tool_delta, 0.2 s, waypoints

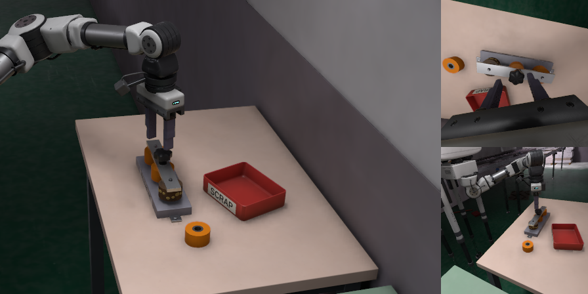R -90 750 1400, 1 100 0, -63 1 77, 52. Camera 882, 3 48 88, 100 -5 0

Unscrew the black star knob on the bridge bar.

R495501506500500533500
